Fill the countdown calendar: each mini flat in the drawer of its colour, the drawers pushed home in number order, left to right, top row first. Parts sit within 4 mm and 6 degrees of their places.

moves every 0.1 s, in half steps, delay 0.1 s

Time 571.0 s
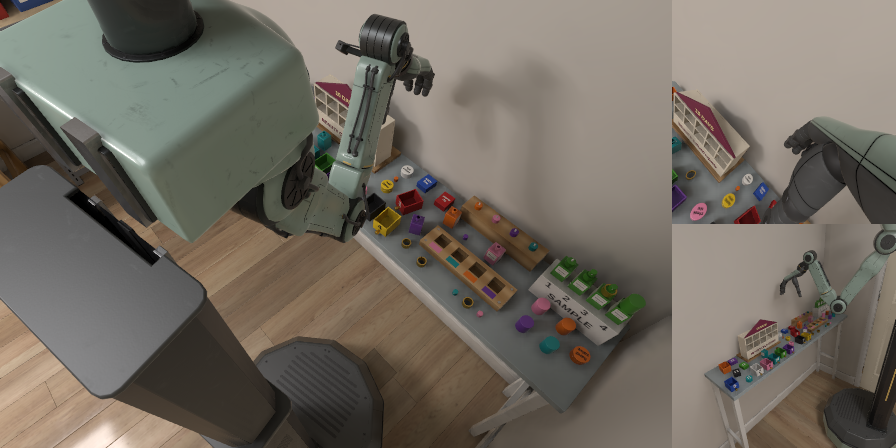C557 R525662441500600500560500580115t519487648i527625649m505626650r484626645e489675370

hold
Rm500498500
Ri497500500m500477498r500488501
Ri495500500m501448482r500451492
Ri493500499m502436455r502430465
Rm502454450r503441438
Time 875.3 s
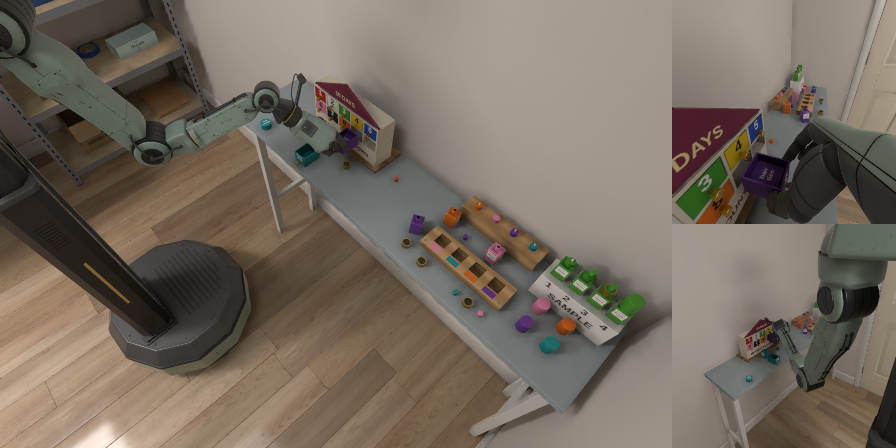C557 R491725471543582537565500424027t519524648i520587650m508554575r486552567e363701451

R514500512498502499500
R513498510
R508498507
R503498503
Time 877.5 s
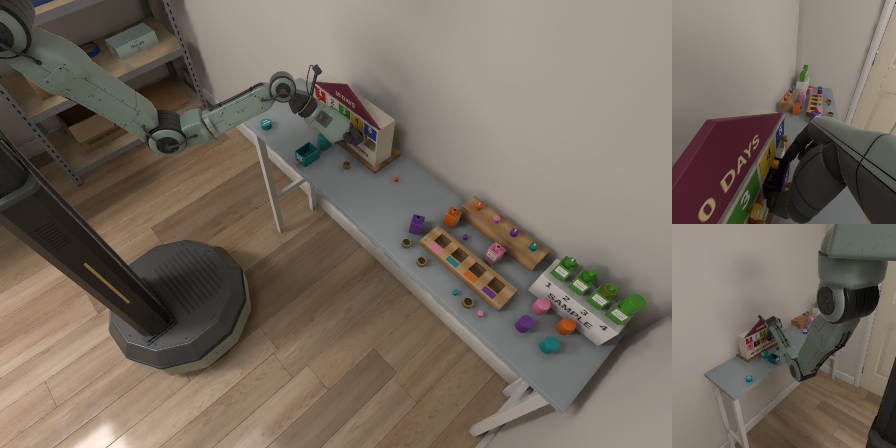C557 R500725480542583536564500423027t519524648i520587650m508554575r486552567e373696456

hold
Rt500499500
Ri500501500
Rt500497500i500503500
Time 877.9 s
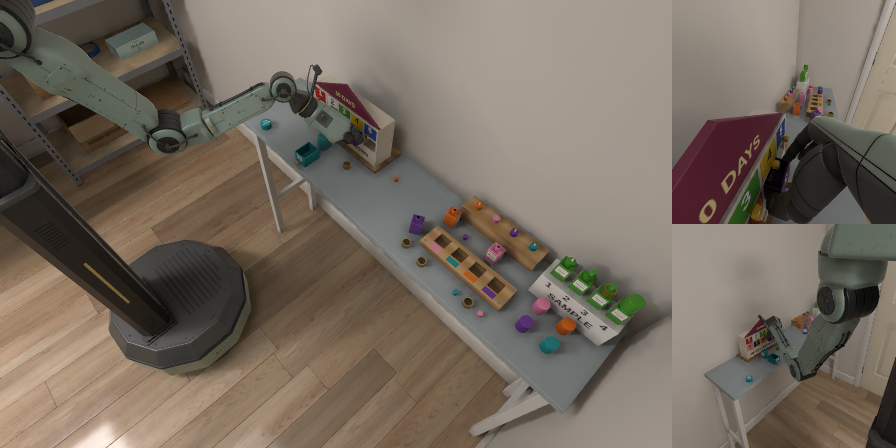C557 R500725480542583536564500423030t519522649i520589650m508554575r486552567e373696456

R492498493t500494500i500507500m500499504r500498504
R483496484t500495500m500499507r500497507
R477496476503502497500m500500507r500497508
R479498472507502492500i500501500m500500507r500498507
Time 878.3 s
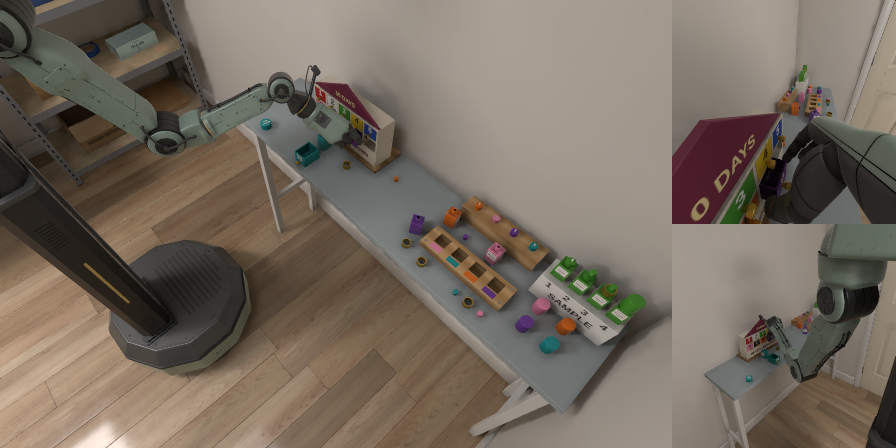C557 R499724478542583536564500423038t519517649i520595650m508553579r487550571e371697455

R489502474510504487500m500500507r500499505
R501504477512506486500m500500506r500500504
R506504481513506484500
R507504481512504481500
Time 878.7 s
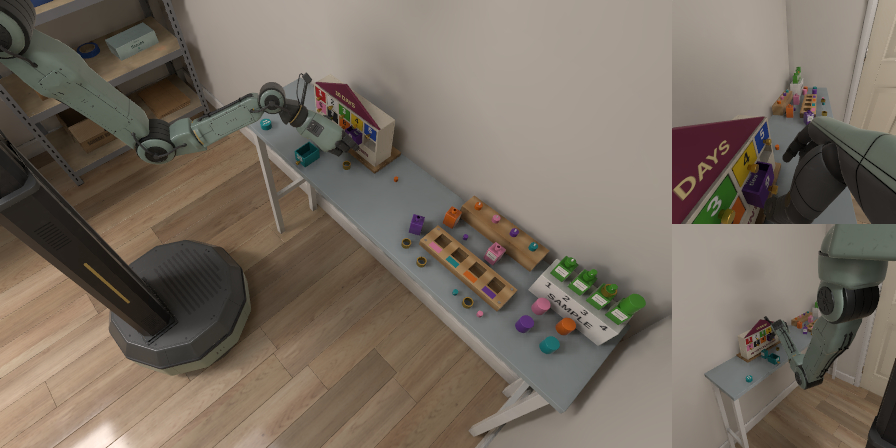C557 R497724473550577540562501421039t519516649i520596650m508553588r487548578e365700451

R506504481512504481500
R506504481513506484500
R506502485512506486500
R505504487510504487500
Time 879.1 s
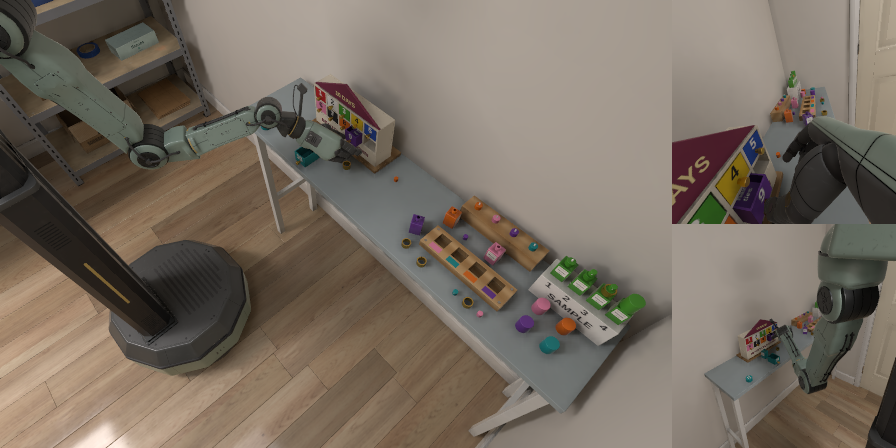C557 R499724469561565545559500419039t519516649i520596650m508553589r487548579e360702449

R506504490507504488500
R509502495506502490500
R511502504
R515502510501502498500
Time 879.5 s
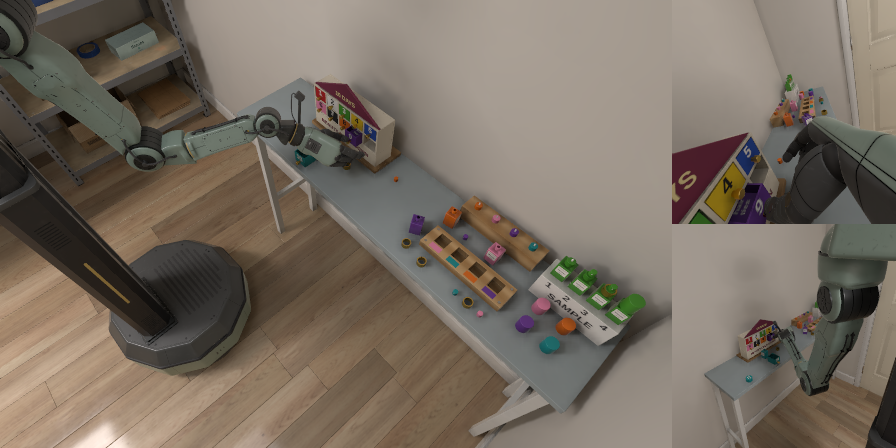C557 R501725467568557547557500418039t519516649i520596650m508553589r487548579e358703448

R516500513
R514500512
R511500511
R511500511
